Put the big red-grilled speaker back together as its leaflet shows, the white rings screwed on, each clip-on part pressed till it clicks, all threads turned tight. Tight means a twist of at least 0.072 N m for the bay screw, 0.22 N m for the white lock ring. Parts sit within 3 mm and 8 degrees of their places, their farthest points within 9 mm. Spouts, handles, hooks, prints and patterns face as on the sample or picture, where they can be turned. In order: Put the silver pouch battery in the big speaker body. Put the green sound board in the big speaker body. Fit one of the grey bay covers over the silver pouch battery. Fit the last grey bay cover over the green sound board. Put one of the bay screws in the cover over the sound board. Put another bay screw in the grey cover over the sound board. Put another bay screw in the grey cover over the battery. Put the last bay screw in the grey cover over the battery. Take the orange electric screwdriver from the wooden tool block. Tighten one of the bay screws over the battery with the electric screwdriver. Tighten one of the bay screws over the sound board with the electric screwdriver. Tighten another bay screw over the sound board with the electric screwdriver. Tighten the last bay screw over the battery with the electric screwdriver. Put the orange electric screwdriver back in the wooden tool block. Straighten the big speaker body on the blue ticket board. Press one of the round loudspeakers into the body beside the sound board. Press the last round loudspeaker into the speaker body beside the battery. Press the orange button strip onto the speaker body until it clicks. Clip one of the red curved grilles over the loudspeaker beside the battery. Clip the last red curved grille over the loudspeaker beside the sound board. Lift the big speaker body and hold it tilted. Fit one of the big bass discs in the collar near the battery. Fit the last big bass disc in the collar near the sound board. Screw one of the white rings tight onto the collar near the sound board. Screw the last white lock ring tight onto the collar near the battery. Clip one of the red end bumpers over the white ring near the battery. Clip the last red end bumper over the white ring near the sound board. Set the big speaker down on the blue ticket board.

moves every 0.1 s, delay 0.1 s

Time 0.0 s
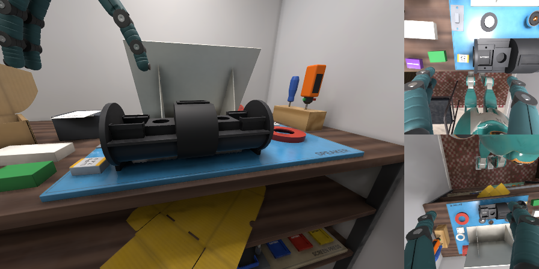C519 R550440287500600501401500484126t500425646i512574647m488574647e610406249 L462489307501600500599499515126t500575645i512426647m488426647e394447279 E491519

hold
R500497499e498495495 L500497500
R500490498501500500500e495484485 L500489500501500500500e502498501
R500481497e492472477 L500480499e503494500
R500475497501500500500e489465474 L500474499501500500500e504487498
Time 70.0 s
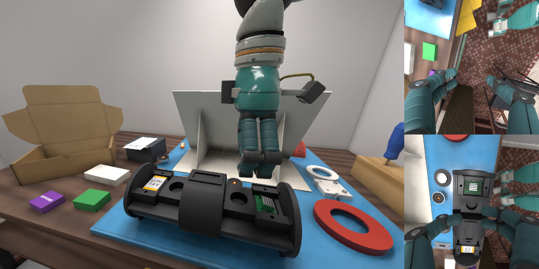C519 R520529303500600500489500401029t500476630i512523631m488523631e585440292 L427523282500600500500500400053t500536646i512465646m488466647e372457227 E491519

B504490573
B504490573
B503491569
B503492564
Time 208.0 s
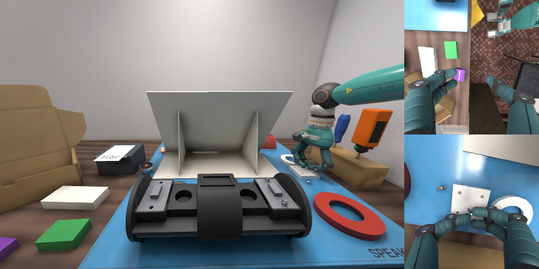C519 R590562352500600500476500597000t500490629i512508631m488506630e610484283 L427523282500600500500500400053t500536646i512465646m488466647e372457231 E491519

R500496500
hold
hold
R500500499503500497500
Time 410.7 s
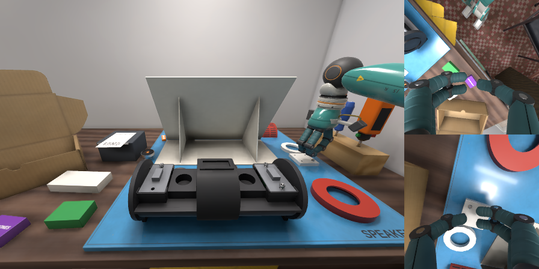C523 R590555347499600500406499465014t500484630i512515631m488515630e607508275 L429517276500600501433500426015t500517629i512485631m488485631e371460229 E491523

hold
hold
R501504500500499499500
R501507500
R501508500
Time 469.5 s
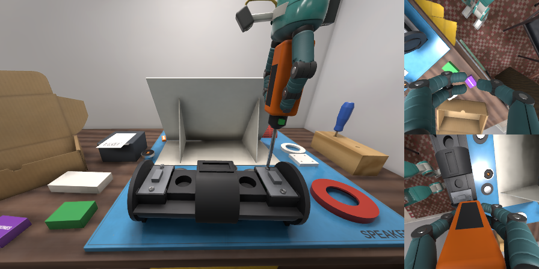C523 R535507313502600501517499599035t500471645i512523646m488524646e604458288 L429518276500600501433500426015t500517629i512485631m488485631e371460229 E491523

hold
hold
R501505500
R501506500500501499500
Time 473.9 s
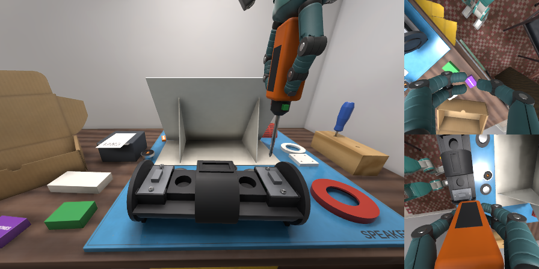C523 R534498313502600501510498599035t500471645i512523646m488524646e602454288 L429518276500600501433500426015t500517629i512485631m488485631e371460229 E491523

R459489501e463487515
R448496501e455485516
R444498501e450490515
R444501501e447497512
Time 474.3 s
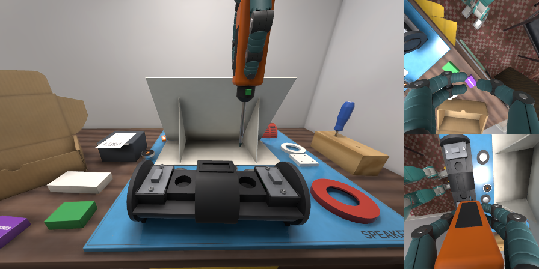C523 R513495314502600501510499599035t500471645i512523646m488524646e583450295 L429518276500600500433500426015t500517629i512485631m488485631e371460229 E491523

R444500501e446498508
R444500501500500500500e445498505
R447503501e448501502
R457507501e458503499
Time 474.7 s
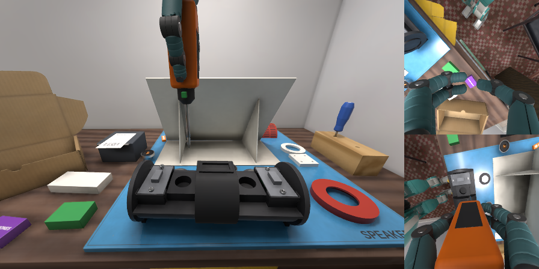C523 R489497314503600500510499599035t500471645i512523646m488524646e559450298 L429518276500600500433500426015t500517629i512485631m488485631e371460229 E491523

R469511500
R484514500
R496512500
R501506500
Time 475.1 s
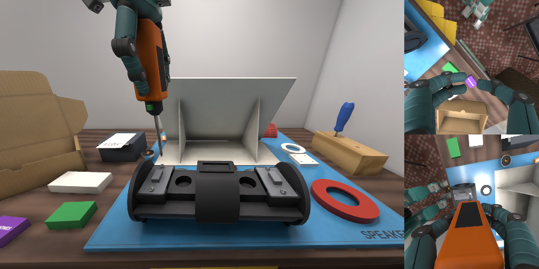C523 R480503314503600501510499599035t500471645i512523646m488524646e551453297 L429518276500600501433500426015t500517629i512485631m488485631e371460229 E491523

hold
R500498500
hold
hold
R500501500
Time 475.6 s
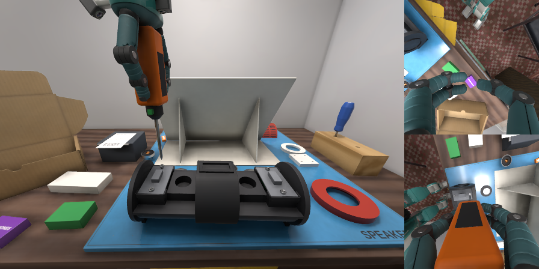C523 R480503315502600501510499599035t500471645i512523646m488524646e551453297 L429518276500600501433500426015t500517629i512485631m488485631e371460229 E491523

R500503500
R500504500500500501500
R500504500
R501502500
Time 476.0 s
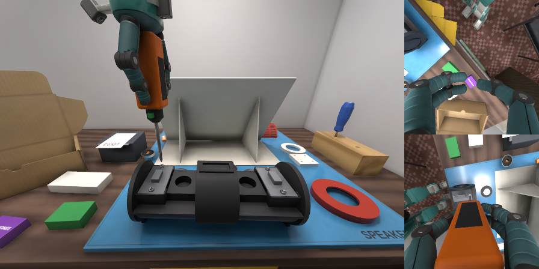C523 R480505315501600501510499599035t500471645i512523646m488524646e552454298 L429518276500600501433500426015t500517629i512485631m488485631e371460229 E491523

hold
hold
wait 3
R500501500
R500504500
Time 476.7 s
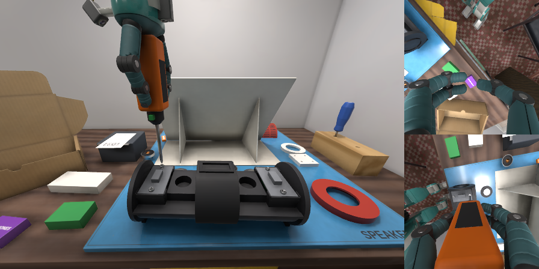C523 R480506315501600501510499599035t500471645i512523646m488524646e552455298 L429518276500600501433500426015t500517629i512485631m488485631e371460229 E491523

R500506500
R500505500
R500506499
R500507500500501500500
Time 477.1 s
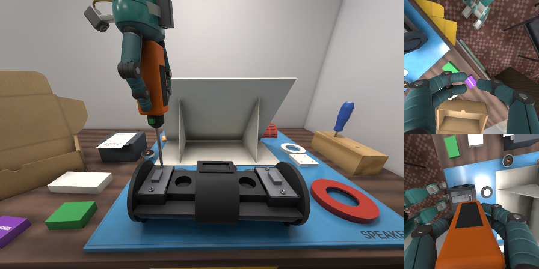C523 R480508315501600501510499599035t500471645i512523646m488524646e552456298 L429518276500600501433500426015t500517629i512485631m488485631e371460229 E491523

R501506500
hold
hold
hold
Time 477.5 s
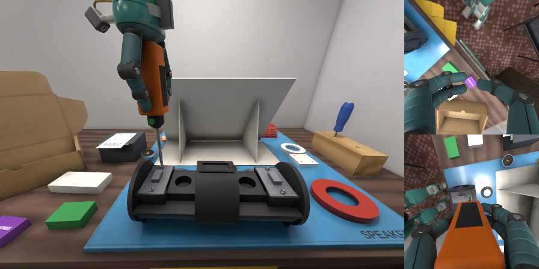C523 R480508315501600501511499599035t500471645i512523646m488524646e552456298 L429518276500600500433500426015t500517629i512485631m488485631e371461229 E491523

R500505500
hold
hold
hold
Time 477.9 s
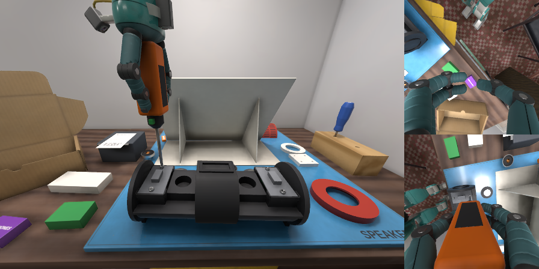C523 R480508315501600501511499599035t500471645i512523646m488524646e552456298 L429518276500600500433500426015t500517629i512485631m488485631e371460229 E491523

hold
hold
R501505500
hold
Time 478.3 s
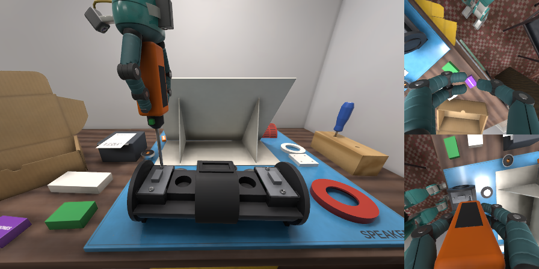C523 R480508315501600501511499599035t500471645i512523646m488524646e552456298 L429518276500600501433500426015t500517629i512485631m488485631e371460229 E491523

R501506500
hold
hold
R501505500500501499500
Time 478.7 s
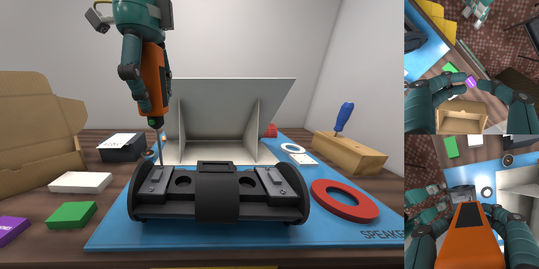C523 R480508315501600501511499599035t500471645i512523646m488524646e552456298 L429518276500600501433500426015t500517629i512485631m488485631e371460229 E491523

hold
R500506500
hold
hold
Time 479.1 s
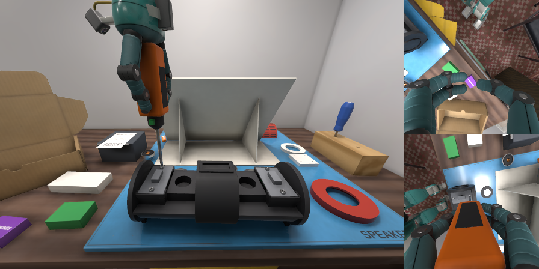C523 R480508315501600501512498599035t500471645i512523646m488524646e552456298 L429518276500600501433500426015t500517629i512485631m488485631e371460229 E491523

hold
hold
R501506500
hold
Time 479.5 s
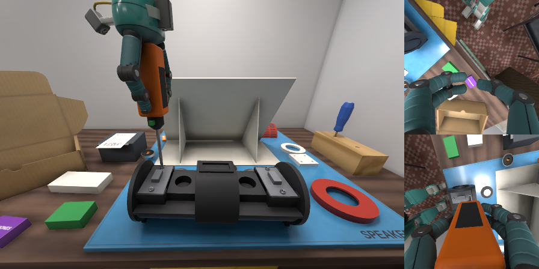C523 R480508315501600501512498599035t500471645i512523646m488524646e552456298 L429518276500600501433500426015t500517629i512485631m488485631e371460229 E491523

hold
hold
hold
R501506500500501500500
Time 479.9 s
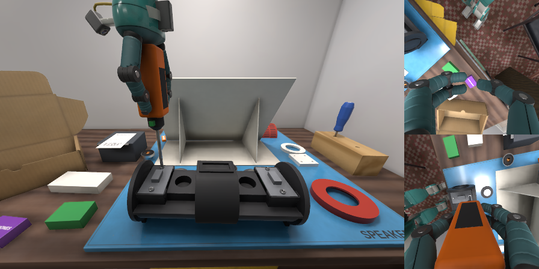C523 R480508315501600501512498599035t500471645i512523646m488524646e552456298 L429518276500600501433500426015t500517629i512485631m488485631e371460229 E491523

hold
hold
R500499501500500500500
hold
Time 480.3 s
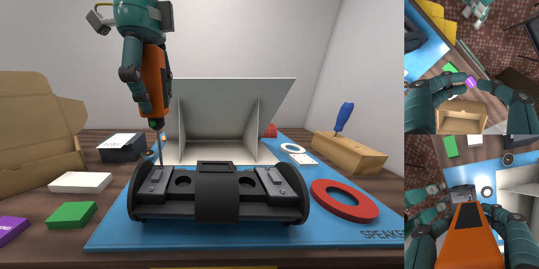C523 R480508315501600501511499599035t500471645i512523646m488524646e552456298 L429518276500600501433500426015t500517629i512485631m488485631e371460229 E491523

hold
hold
hold
hold
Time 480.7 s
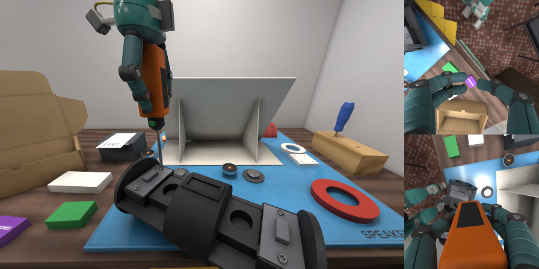C523 R480508315501600501511499599035t500471645i512523646m488524646e552456298 L429518276500600501433501426015t500517629i512485631m488485631e371460229 E491523

hold
R499499500501500500500
hold
R500498500
R500497501
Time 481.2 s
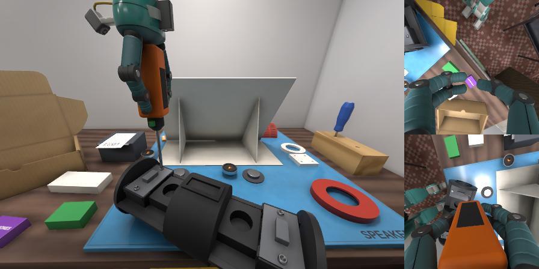C523 R480508315501600501511499599035t500471645i512523646m488524646e552456298 L429518276500600501433500426015t500517629i512485631m488485631e371460229 E491523

R500495501
R500493500
R500494499
hold
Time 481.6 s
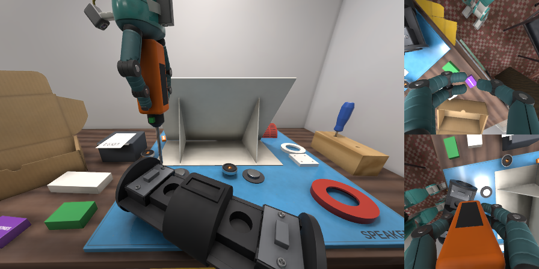C523 R480506315501600502511498599035t500471645i512523646m488524646e552455298 L429518276500600501433500426015t500517629i512485631m488485631e371460229 E491523

hold
hold
R500494500
R500487500
R501478500
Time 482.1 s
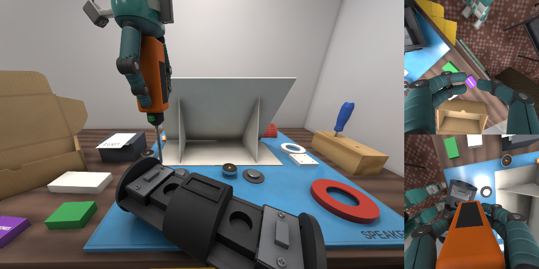C523 R480505315501600502511498599035t500471645i512523646m488524646e552453297 L429518276500600501433500426015t500517629i512485631m488485631e371460229 E491523

R506474500500502500500
R521478500500506500500
R538487500499510500500t500531488i500475489m500473489
R551495500499514500500
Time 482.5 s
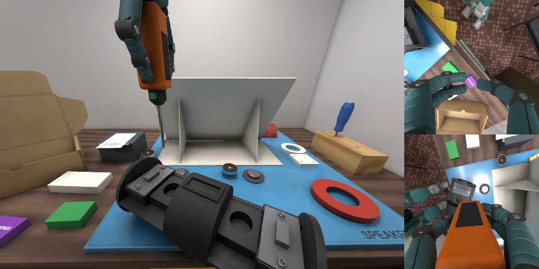C523 R486496315501600502517498598035t500471645i512523646m488524646e561449297 L429518276500600501433501426015t500517629i512485631m488485631e371460229 E491523

R555498500500516500500
R555498500500515500500
R555498500499515500500
R555499500499516500500
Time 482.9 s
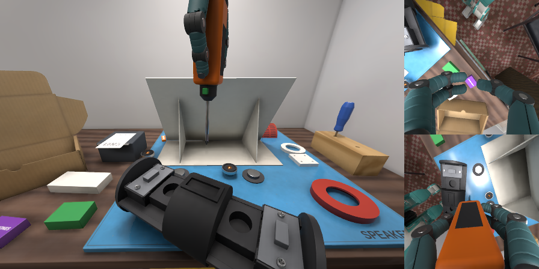C523 R510495315500600501539499592035t500471645i512523646m488524646e584450294 L429518276500600501433501426015t500517629i512485631m488485631e371460229 E491523

R555499500500516499500
R555499500500515499500
R555499500499515500500e545495474
R555499501499516500500
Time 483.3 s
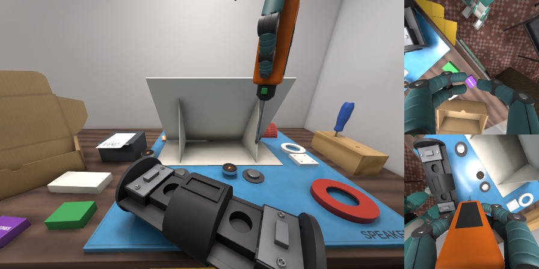C523 R535495315501600501560499580035t500471645i512523646m488524646e605449285 L429518276500600501433500426015t500517629i512485631m488485631e371460229 E491523

R555499502500516499500
R554501507500516499500
R552504513500516500500
R550507518499515500500
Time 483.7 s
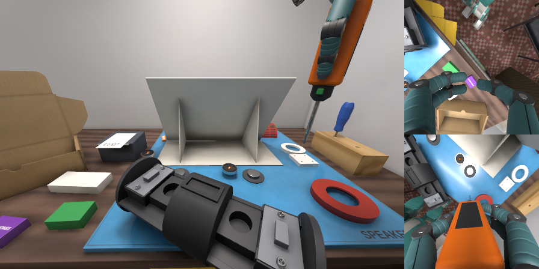C523 R559496317501600501578499562035t500471645i512523646m488524646e620449272 L429518276500600501433500426015t500517629i512485631m488485631e371460229 E491523

R549509522499515500500
R548510524500516499500
R548510524500516499500
R548510524500515500500
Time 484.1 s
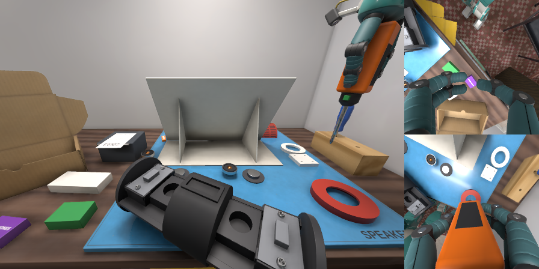C523 R581501326501600499591500542035t500471645i512523646m488524646e625451267 L429518276500600501433500426015t500517629i512485631m488485631e371460229 E491523

R548510524501515500500e503502497
R548510524501516499500e500502501
R548509524500516499500e497505505
R547510524500515499500e494507509
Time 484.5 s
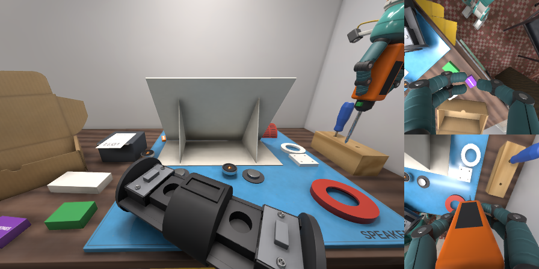C523 R603506337501600499598499519035t500471645i512523646m488524646e626453267 L429518276500600501433500426015t500517629i512485631m488485631e371460229 E491523

R545509523501514499500
R539507520501513500500
R530506516500510500500
R520503512500507499500
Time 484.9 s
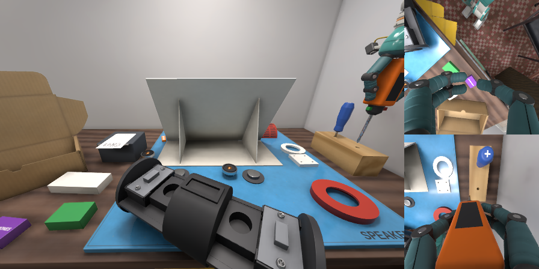C523 R622510346500600499600500498035t500471645i512523646m488524646e621457273 L429518276500600501433500426015t500517629i512485631m488485631e371461229 E491523

R512501508501504499500
hold
R501499500
hold
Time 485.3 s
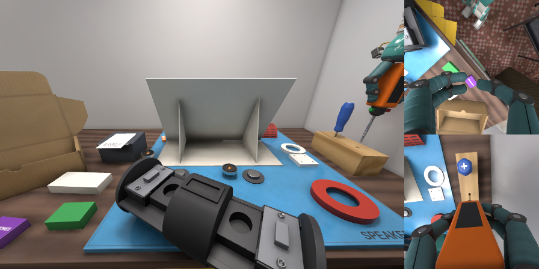C523 R627511349501600499600499493035t500471645i512523646m488524646e620458275 L429518276500600501433500426015t500517629i512485631m488485631e371460229 E491523

hold
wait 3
R499497500
hold
hold
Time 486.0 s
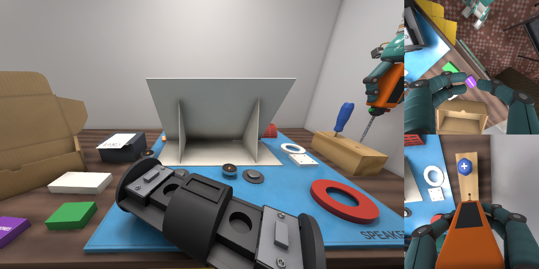C523 R627511349501600499600499493035t500471645i512523646m488524646e620458275 L429518276500600501433500426015t500517629i512485631m488485631e371460229 E491523

hold
R500500500
R500502500
R499504500
R499504500
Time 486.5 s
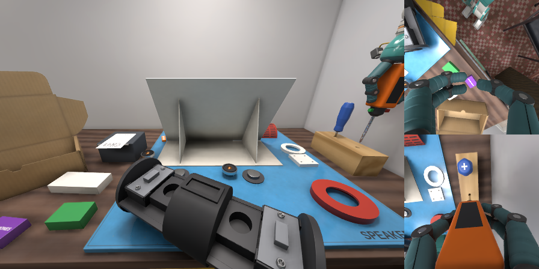C523 R627512349501600499600499493035t500471645i512523646m488524646e620459275 L429518276500600501433500426015t500517629i512485631m488485631e371460229 E491523

R499504499
R499504499
R500504500
R500503500
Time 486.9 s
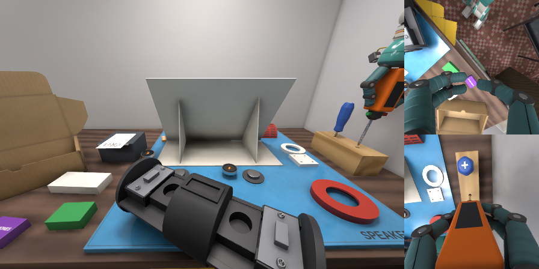C523 R627515349501600499600499493035t500471645i512523646m488524646e620460275 L429518276500600501433500426015t500517629i512485631m488485631e371460229 E491523

R500503500
R500504500
R500503500
R500501499
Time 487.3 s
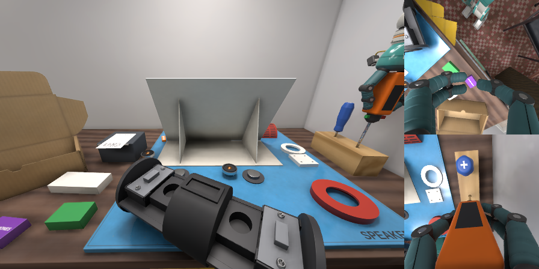C523 R627517349501600499600499493035t500471645i512523646m488524646e620461275 L429518276500600501433500426015t500517629i512485631m488485631e371461229 E491523

hold
hold
hold
R499501500
R499506500
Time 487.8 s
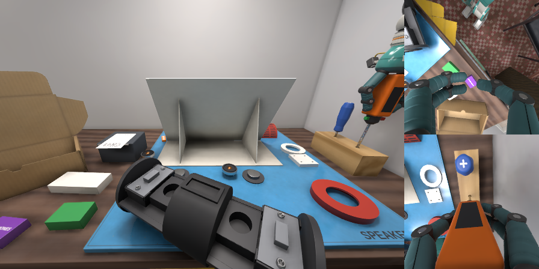C523 R627518349501600499600499493035t500471645i512523646m488524646e620461275 L429518276500600501433500426015t500517629i512485631m488485631e371460229 E491523

R500511500
R500514500
R500515500
R499515500
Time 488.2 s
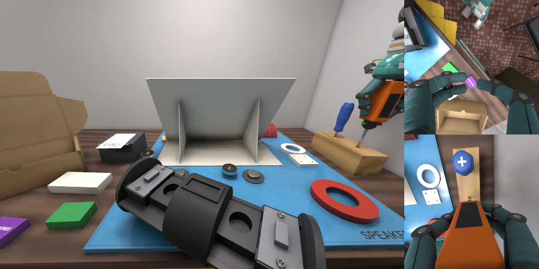C523 R627524349501600499600499493035t500471645i512523646m488524646e620463275 L429518276500600501433500426015t500517629i512485631m488485631e371461229 E491523

R499512500
R500508499
hold
hold
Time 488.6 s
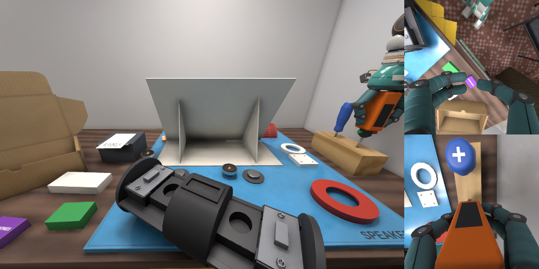C523 R627529349501600499600499493035t500471645i512523646m488524646e621465275 L429518276500600501433500426015t500517629i512485631m488485631e371460229 E491523

R500498500
hold
hold
R500500500500501499500
R500502500
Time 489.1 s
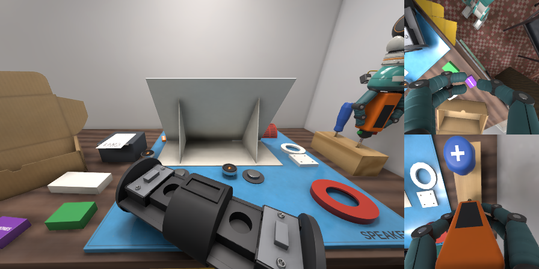C523 R627529349501600499600499493035t500471645i512523646m488524646e621465275 L429518276500600501433500426015t500517629i512485631m488485631e371460229 E491523

R500504499
R500504499
R500503500
R500503500
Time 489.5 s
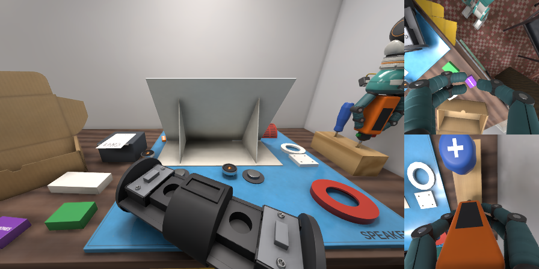C523 R627531349502600499600498492035t500471645i512523646m488524646e621466275 L429518276500600501433500426015t500517629i512485631m488485631e371460229 E491523

R500503500
R500498500
hold
hold
hold
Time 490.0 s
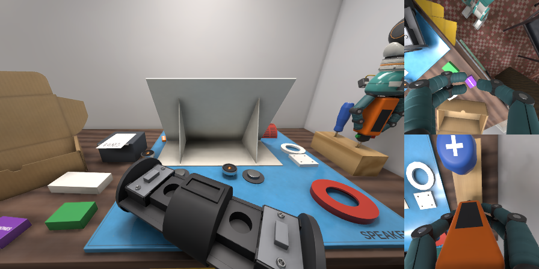C523 R627532349502600499600498492035t500471645i512523646m488524646e621466275 L429518276500600501433500426015t500517629i512485631m488485631e371461229 E491523

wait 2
Rt500530489i500476490m500474489
R500500500t500515496i500488496m500487496
Rt500499500i500500501m500500501
Rt500499500i500502500m500502500
Rt500498500i500503500m500503500
Rt500497500i500504500m500504500
Rt500492500i500511500m500511500
Rt500487500i500515500m500514500
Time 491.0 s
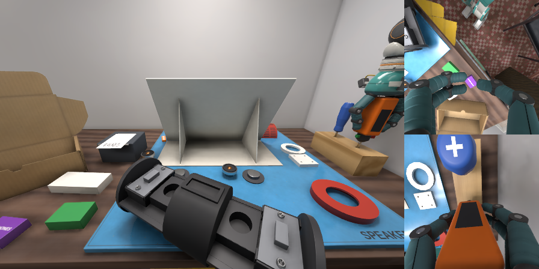C523 R627532349502600499600498492042t500467645i512526647m488527647e620467275 L429519276500600501433500426015t500517629i512485631m488485631e371461229 E491523

Rt500492500i500512500
Rt500497500
hold
R500496500
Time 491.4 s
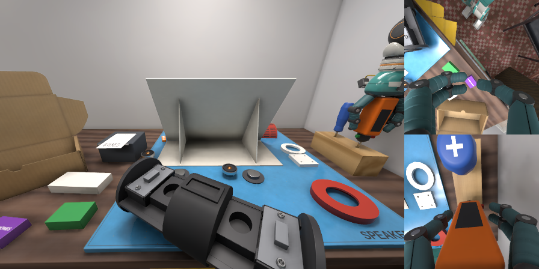C523 R627532349502600499600498492066t500457645i512540647m488540647e621467275 L429518276500600501433500426015t500517629i512485631m488485631e371461229 E491523

R500491500
R500483500
R500475500
R500470500
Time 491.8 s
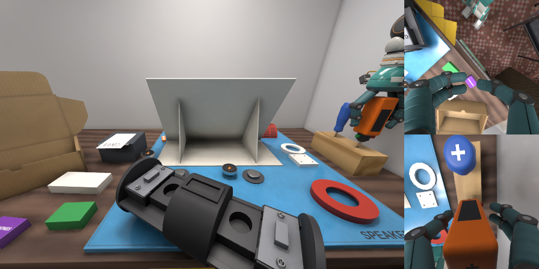C523 R627526349502600499600498492066t500458645i512540647m488540647e621464275 L429518276500600501433500426015t500517629i512485631m488485631e371461229 E491523

R500469500
R499470501
R499470501
R498469500
